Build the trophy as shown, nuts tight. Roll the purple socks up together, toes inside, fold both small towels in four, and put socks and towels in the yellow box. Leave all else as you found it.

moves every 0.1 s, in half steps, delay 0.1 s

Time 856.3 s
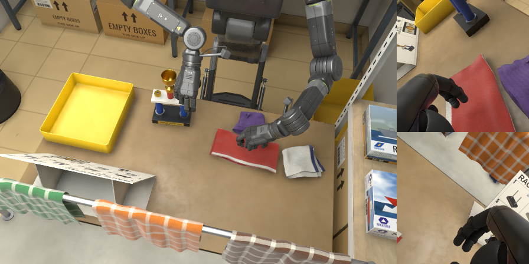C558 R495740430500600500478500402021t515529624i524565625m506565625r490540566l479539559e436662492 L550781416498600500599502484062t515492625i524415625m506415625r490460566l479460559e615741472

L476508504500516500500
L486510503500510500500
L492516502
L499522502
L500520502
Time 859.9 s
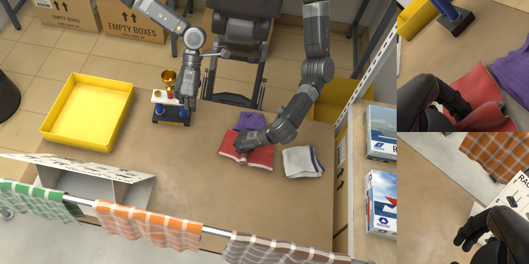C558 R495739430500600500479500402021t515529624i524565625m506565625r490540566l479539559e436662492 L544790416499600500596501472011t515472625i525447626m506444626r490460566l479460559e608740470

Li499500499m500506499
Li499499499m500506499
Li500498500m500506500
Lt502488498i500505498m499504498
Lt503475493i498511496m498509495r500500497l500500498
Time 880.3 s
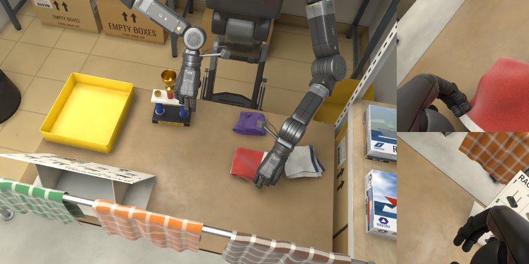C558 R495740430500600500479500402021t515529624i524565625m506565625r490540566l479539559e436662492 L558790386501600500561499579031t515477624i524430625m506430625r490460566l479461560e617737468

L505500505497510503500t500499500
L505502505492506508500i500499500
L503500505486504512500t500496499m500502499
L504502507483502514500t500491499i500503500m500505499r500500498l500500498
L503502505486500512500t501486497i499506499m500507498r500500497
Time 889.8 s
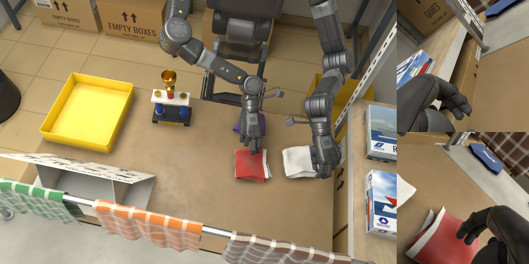C558 R549779413501599483504483402044t515517624i524577625m506577625r490540566l479539559e479704472 L600767381506597476478524594020t515471624i523435625m506436625r490459565l479461560e630744483

R499504502 L499498502500498500500
hold
hold
hold
hold
hold
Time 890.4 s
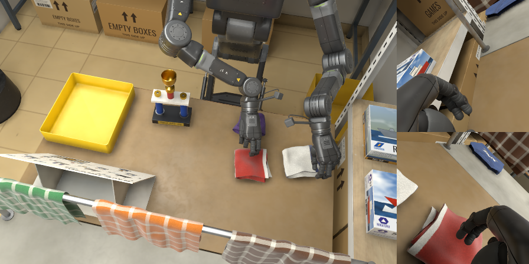C558 R549781413501598483504483402044t515517624i524577625m506577625r490540566l479539559e479706473 L599767381506597477477524594020t515471624i523435625m506436625r490459565l479461560e630744483

L497496503
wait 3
R499510502e501520506
R499524502e501540514
R499532502e502548518
R498528500e504538516
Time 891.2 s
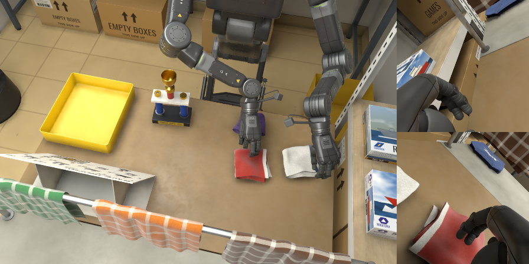C558 R549783413501598483504483402044t515517624i524577625m506577625r490540566l479539559e479710474 L599767381506597477477524594020t515471624i523435625m506436625r490459565l479461560e630744483

R499524502e505530511
R499518502e504524509
R500512502e502520510
R499508502e500520510
hold
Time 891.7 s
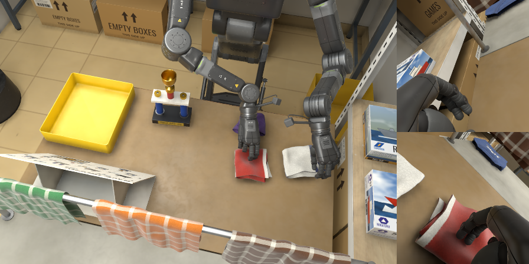C558 R549789413501598483504483402044t515517624i524577625m506577625r490540566l479539559e480717477 L599767381506597477477524594020t515471624i523435625m506436625r490459565l479461560e630744483

hold
hold
hold
Re504484493
Re510464483
Re515452478
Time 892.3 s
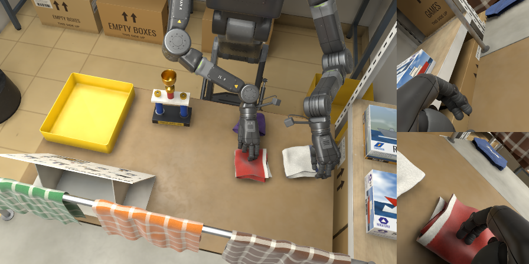C558 R549790413501598482504482402045t515517624i524577625m506577625r490540566l479539559e480718477 L599767381506597477477524594020t515471624i523435625m506436625r490459565l479461560e630744483

Re520452479
Re515464486
hold
hold
hold
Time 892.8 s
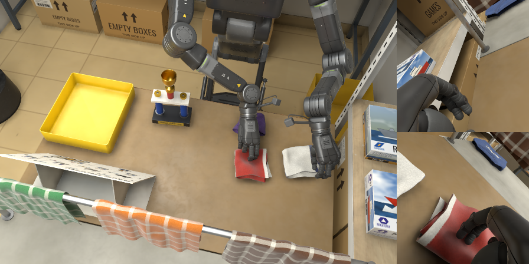C558 R549789413501598482504482402045t515517624i524577625m506577625r490540566l479539559e483708473 L599767381506597477477524594020t515471624i523435625m506436625r490459565l479461560e630744483

Rt500506500i500495500m500495500
R500500500e499512504
R500500498i500495500m500495500e498518507
R498502499498500500500t500504500i500495500m500495500e498518507
R498500499496500499500t500504500i500495500m500495500e498518507
R499500496496500499500t500504500i500494500m500495500e494520510
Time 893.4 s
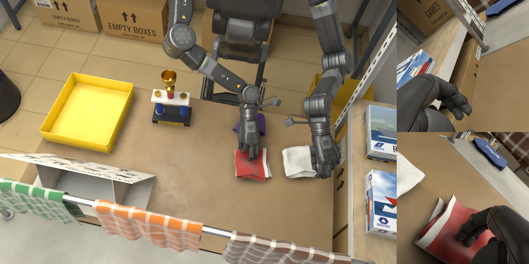C558 R549790413501598482504482402034t515523624i524572626m506572625r490540566l479539559e483711474 L599767381506597477477524594020t515471624i523435625m506436625r490459565l479461560e630744483

R499500496494500499500t500504500i500494500m500494500e498522509
R499500496494500499500t500504500i500494500m500494500e498520509
R500500498492500500500t500504500i500494500m500495500e498520509
R497500497492500500500t500504500i500493500m500494500e498520511
R498500499492500500500t500505500i500493500m500494500e498522511
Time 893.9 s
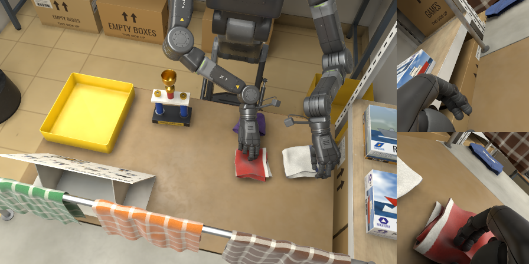C558 R550789411501597477504477403021t515529625i524564626m506565626r490540566l479539559e482715476 L599767381506597477477524594020t515471624i523435625m506436625r490459565l479461560e630744483

R497500497494500499500t500506499i500492499m500494499e498522511
R499502496494500499500t500506499i500491499m500493499e498522511
R499502496492500500500t500507499i499492499m500493499e500520510
Rt500501499i499492499e502514508
Ri499492498m500493499
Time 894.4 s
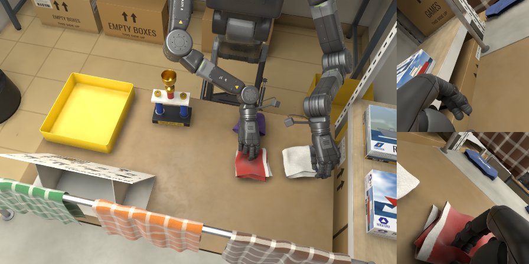C558 R550789410501596471504471404012t515531625i525556626m507559626r490540566l479539559e481720478 L599767381506597477477524594020t515471624i523435625m506436625r490459565l479461560e630744483

Ri499492498m500493499
Ri499497499m500493499
Rt501510498i498495498m499495497
R499500504t502523493i496489495m498490494r500500498l500501498
R497498505t504534487i495483493m498485491r500500497e497508505
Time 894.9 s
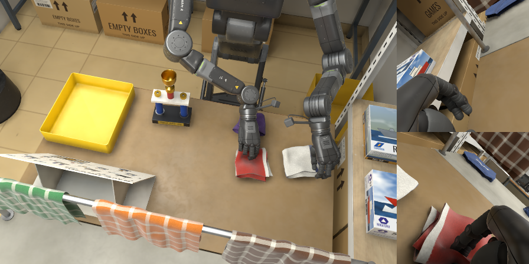C558 R550789409501595470504469405010t514528625i524552626m507555626r490540566l479539559e481721479 L599767381506597477477524594020t515471624i523435625m506436625r490459565l479461560e630744483

R497494503t505535486i495483492m499484491r500500497l501500497e496512507
R496492501t505533486r500500497l501500498e496512507
R496488501i495483492r500500497l501500498e497506503
R496482501t504533486m501485492r500500497l500500498
R498476499i494483492r500500497l500500498
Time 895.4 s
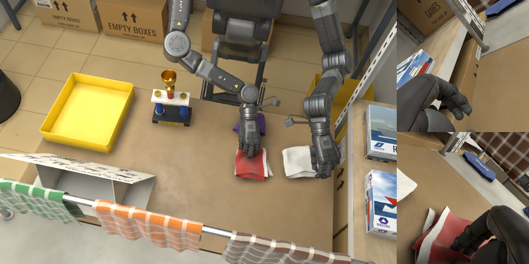C558 R550787409501595470504470405005t514532624i523551626m504553625r490540561l479540555e480722480 L599767381506597477477524594020t515471624i523435625m506436625r490459565l479461560e630744483

R499468496t505533485i496481491m500484491l500500498
R498462492t504534485i496480491r500501497l500501498
R498460490l500501498
R498468492
R500482498m499484491r499501499l500501499
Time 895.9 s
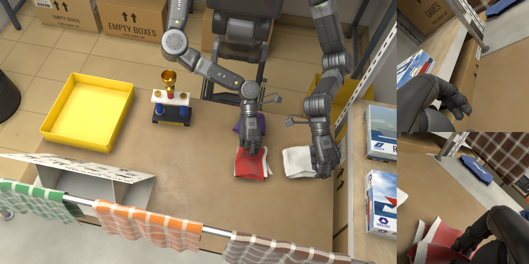C558 R549780407501595470504470405004t514532624i523551626m505552625r491541557l479541552e478719479 L599767381506597477477524594020t515471624i523435625m506436625r490459565l479461560e630744483

R500492500
Rr499501499l500501499
Rt504535485r500502499
hold
R499496502i495480491
R496484499498500500500
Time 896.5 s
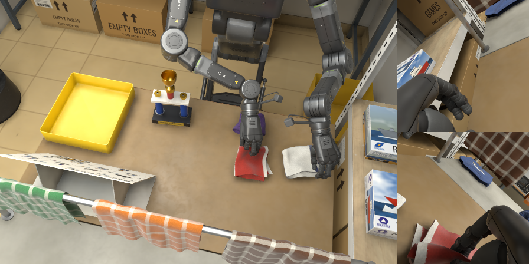C558 R550778407501595470504470405004t515532624i523551626m507552625r490543556l478542551e478718478 L599767381506597477477524594020t515471624i523435625m506436625r490459565l479461560e630744483

R494470493496502499500m498484491
R491454488494502499500e493474489
R490444484492504500500
R485434481492504500500
R484434483494506499500
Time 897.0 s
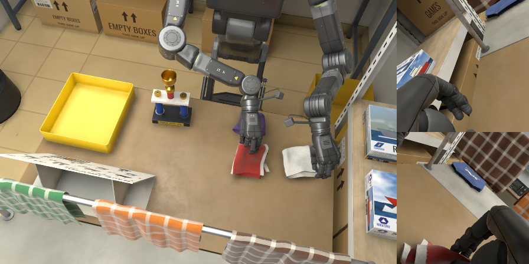C558 R548769404501594465502465406004t514532625i523550626m505552626r490543556l478542551e477714476 L599767381506597477477524594020t515471624i523435625m506436625r490459565l479461560e630744483

R478432485494506499500
R477436489496506499500e484468492
R475440492498506500500m500483490e482466492
R476448495500506500500e484470494
R481460496
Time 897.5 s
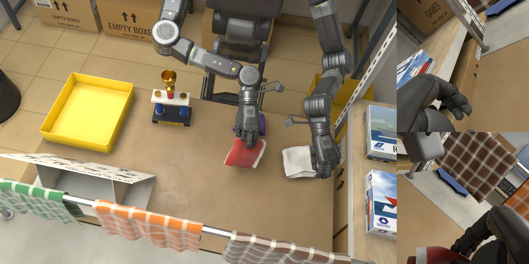C558 R543754400499593462497462407004t514532625i523550626m505552626r490543556l478542551e472707475 L599767381506597477477524594020t515471624i523435625m506436625r490459565l479461560e630744483

R487470499500502500500
R492486500
hold
hold
hold
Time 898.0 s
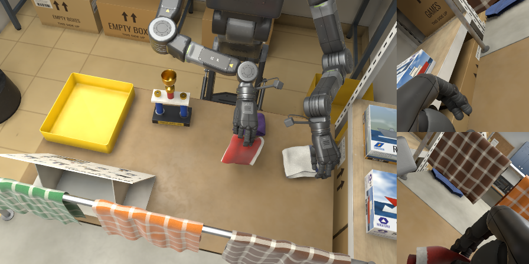C558 R541749399498593463496463407004t514532625i523550626m505552626r490543556l478542551e470704474 L599767381506597477477524594020t515471624i523435625m506436625r490459565l479461560e630744483

hold
hold
hold
hold
hold
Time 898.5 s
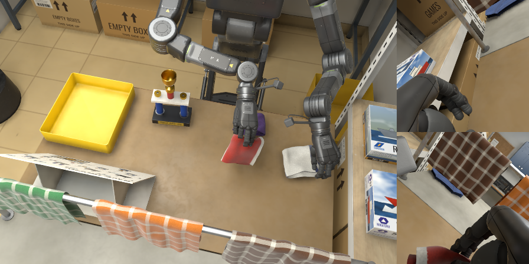C558 R541750399498593463496463407004t514532625i523550626m505552626r490543556l478542551e470704474 L599767381506597477477524594020t515471624i523435625m506436625r490459565l479461560e630744483

hold
hold
hold
hold
hold
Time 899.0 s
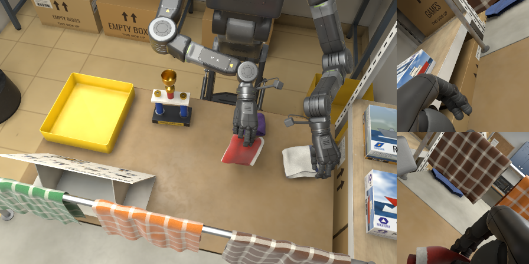C558 R541750399498593463496463407004t514532625i523550626m505552626r490543556l478542551e470704474 L599767381506597477477524594020t515471624i523435625m506436625r490459565l479461560e630744483

hold
hold
hold
hold
hold
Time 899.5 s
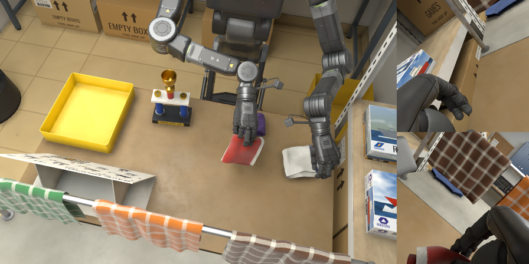C558 R541750399498593463496463407004t514532625i523550626m505552626r490543556l478542551e470704474 L599767381506597477477524594020t515471624i523435625m506436625r490459565l479461560e630744483

hold
hold
hold
R491496504502504500500
R479494505504510499500
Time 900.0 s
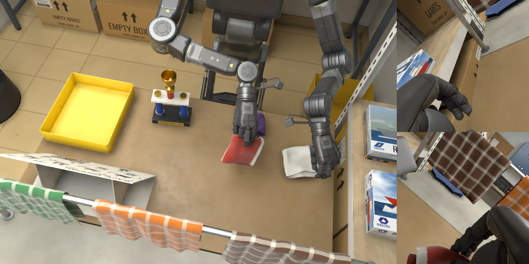C558 R541750399498593463496463407004t514532625i523550626m505552626r490543556l478542551e470704474 L599767381506597477477524594020t515471624i523435625m506436625r490459565l479461560e630744483

R466492506505516497500
R456492506509520496500
R445492509511524495500
R433490510514528497500e476490504
R426490510516532496500e474486504
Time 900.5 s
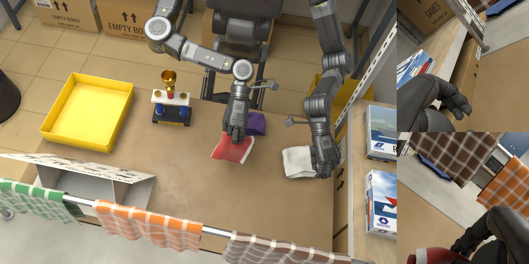C558 R530748401496595470480470407004t513531625i523550626m505551626r490543556l478542551e467704475 L599767381506597477477524594020t515471624i523435625m506436625r490459565l479461560e630744483

R424488510517534494500t506536484e478488503
R422488511517534494500e477492506
R423490513517534494500e473492509
R423492513515534494500
R423492513515534492500
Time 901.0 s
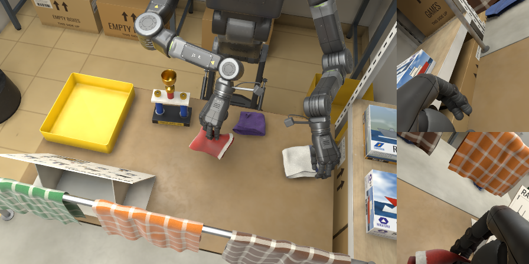C558 R512747404494599485453484413004t512531625i523549625m505551625r490543556l478542551e460702477 L599767381506597477477524594020t515471624i523435625m506436625r490459565l479461560e630744483

R425496514513534493500
R424496516512536491500
R424500518510536489500
R425500520510534489500t508537484e467498516
R425500520510534489500
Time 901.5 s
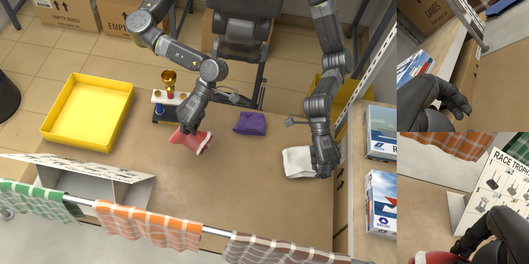C558 R493746407500600496428497430004t510531625i523548625m505551625r490543556l478542551e453702480 L599767381506597477477524594020t515471624i523435625m506436625r490459565l479461560e630744483

R425500520508534490500
R425500520507536488500
R423502521509536487500
R425502520509536487500
R425504520507534488500e470496520
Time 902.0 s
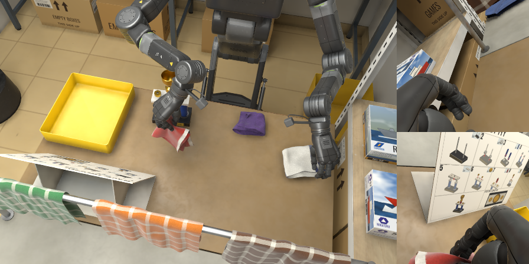C558 R475747412510599502411510455003t509531624i523547624m505551625r490543556l478542551e445703485 L599767381506597477477524594020t515471624i523435625m506436625r490459565l479461560e630744483

R423504523505534488500
R422506525505536488500
R422508527505536488500
R422512525503536487500
R420514528501534487500
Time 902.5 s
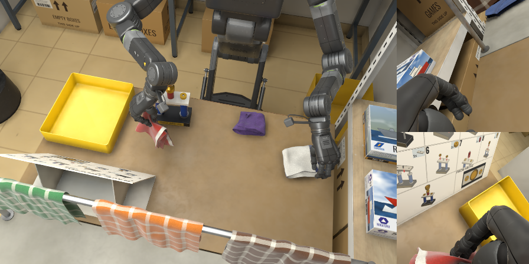C558 R456749418521598502404521485003t507531624i522546624m505551625r490543556l478542551e437703491 L599767381506597477477524594020t515471624i523435625m506436625r490459565l479461560e630744483

R420514528501534487500
R427514528501532487500
R434512524500530490500
R446510521500526492500i496487493
R457506517501520494500e485496516
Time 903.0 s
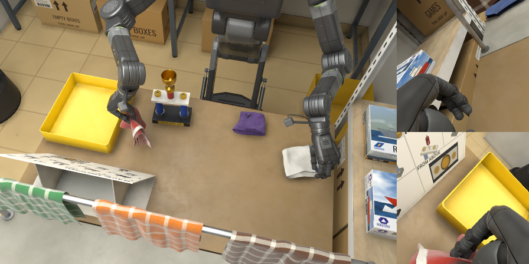C558 R438753424531595495406531511002t506531624i522545624m505551625r490543556l478542551e430706499 L599767381506597477477524594020t515471624i523435625m506436625r490459565l479461560e630744483

R470504511501514496500
R482502509500508498500m499484491
R493498504500504498500
R499498502
R500498502
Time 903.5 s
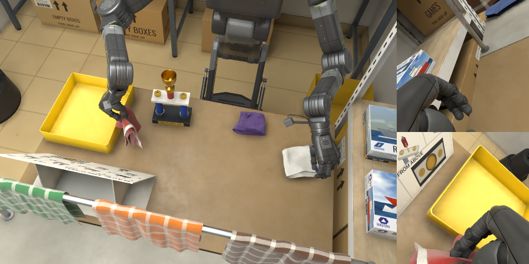C558 R433754425533594493408534520002t506531624i522544624m507551625r490543556l478542551e427705502 L599767381506597477477524594020t515471624i523435625m506436625r490459565l479461560e630744483

hold
hold
hold
hold
hold
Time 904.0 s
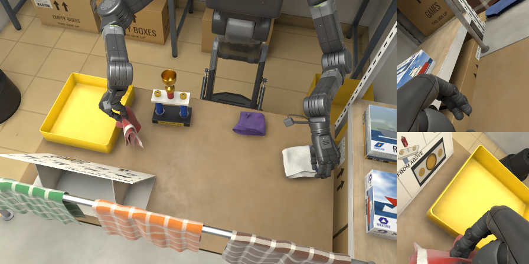C558 R433754425533594493408534520002t506531624i522544624m507551625r490543556l478542551e427705502 L599767381506597477477524594020t515471624i523435625m506436625r490459565l479461560e630744483

hold
hold
hold
hold
hold
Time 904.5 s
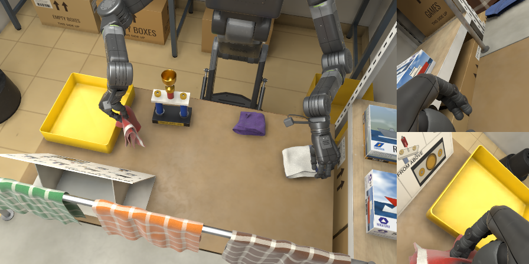C558 R433754425533594493408534520002t506531624i522544624m507551625r490543556l478542551e427705502 L599767381506597477477524594020t515471624i523435625m506436625r490459565l479461560e630744483

hold
hold
hold
hold
hold
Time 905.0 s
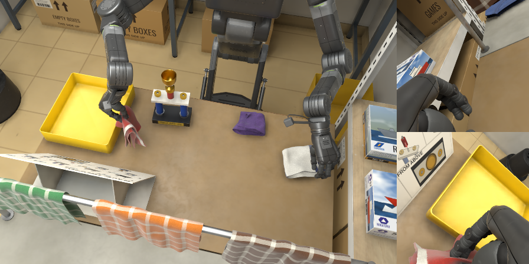C558 R433754425533594493408534520002t506531624i522544624m507551625r490543556l478542551e427705502 L599767381506597477477524594020t515471624i523435625m506436625r490459565l479461560e630744483

hold
R495502503500506500500
R487508507500512500500
R478512510500518500500
R472514511500520498500
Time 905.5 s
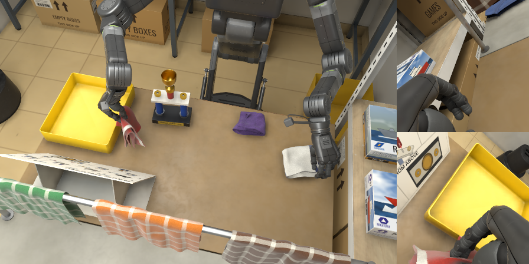C558 R431755426533594491409534525002t506531624i522544624m507551625r490543556l478542551e427706502 L599767381506597477477524594020t515471624i523435625m506436625r490459565l479461560e630744483

R466516512500520498500
R464516513498518499500
R460514512498518499500
R458514512498516499500
R456514515499516496500
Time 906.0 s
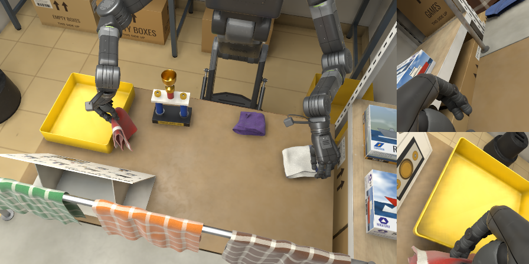C558 R422760428533593485415536539001t505531624i522544623m507551625r490543556l478542551e426707505 L599767381506597477477524594020t515471624i523435625m506436625r490459565l479461560e630744483

R456516515499516496500
R456516513497514497500t513537485
R458518512498510499500
R458520512497508497500 L500498502
R458520514497508497500
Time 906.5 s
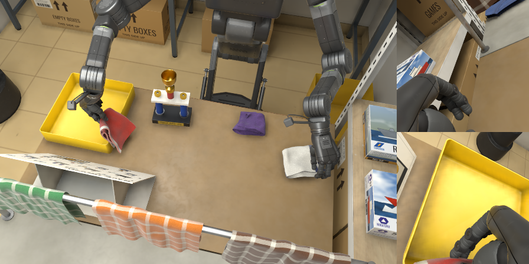C558 R411765431533592480421539548001t505531624i522544623m507551625r490543556l478542551e425708507 L599767381506597477477524594020t515471624i523435625m506436625r490459565l479461560e630744483

R458520514497508497500
R460520512497506497500
R469516509
R481510507498502499500
R491502504
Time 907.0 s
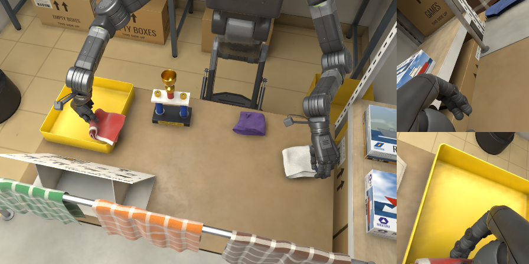C558 R401770433535591476425542551001t504531624i522544623m507551625r490543556l478542551e424709508 L599767381506597477477524594020t515471624i523435625m506436625r490459565l479461560e630744483

R497498503500502500500
hold
hold
R502498501
hold
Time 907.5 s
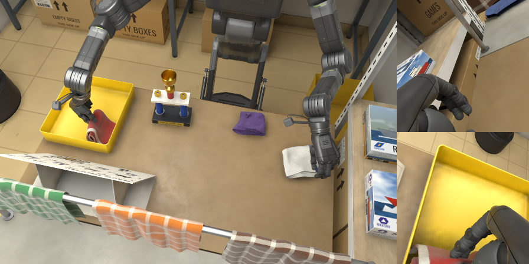C558 R400770433535591476425542551001t504531624i522544623m507551625r490543556l478542551e424709508 L599767381506597477477524594020t515471624i523435625m506436625r490459565l479461560e630744483

hold
R504496501
hold
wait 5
R491504506e498494500
R482512509
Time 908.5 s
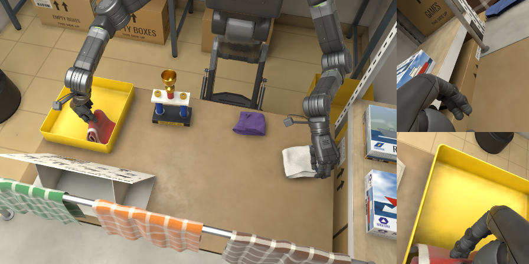C558 R401770433535591476425542551001t504531624i522544623m507551625r490543556l478542551e424709508 L599767381506597477477524594020t515471624i523435625m506436625r490459565l479461560e630744483

R472516511
R470518511
R470520511
R472520511
R473520509500500502500
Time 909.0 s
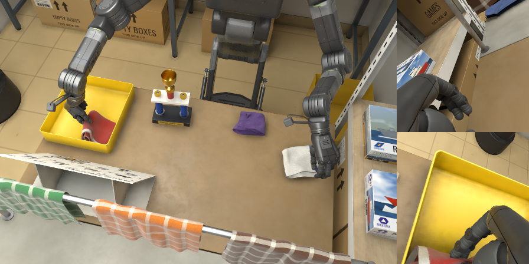C558 R393776436535590476425543551001t504531624i522544623m507551625r490543556l478542551e425709508 L599767381506597477477524594020t515471624i523435625m506436625r490459565l479461560e630744483

R473522509501500504500
R475524508503500505500
R475526508504500507500
R481528507504500509500
R485530506504500509500
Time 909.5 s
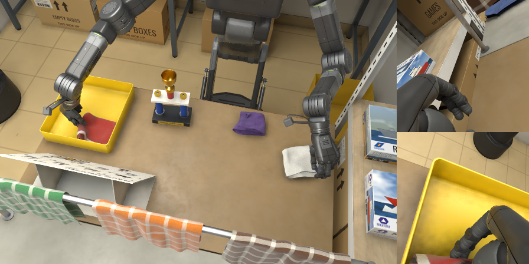C558 R386782437532592478424539552001t504531624i522544623m507551625r490543556l478542551e428710503 L599767381506597477477524594020t515471624i523435625m506436625r490459565l479461560e630744483

R489526505504500507500
R495518503504500507500
R499508502t514537485
hold
hold
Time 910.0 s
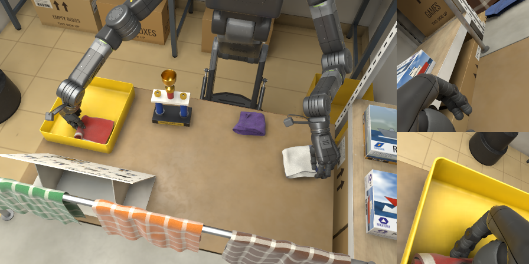C558 R384788438527594481422533553001t504532624i522544623m507552626r490543556l478542551e434711497 L599767381506597477477524594020t515471624i523435625m506436625r490459565l479461560e630744483

hold
R499500502503500505500t513533487i497491495m497486492r500500501l500500501
R497498503507500511500t512519494i500503500m498497496r500498503l500500503
R495496503509500512500t510501500i501514502m498510499r500499505l501498506e542488459
R493494506509502512500t510495501i501517502m498513500r500498505l501498507e551484455
R499494506506500509500t510493501i500516500m499511499l500499503e538486462
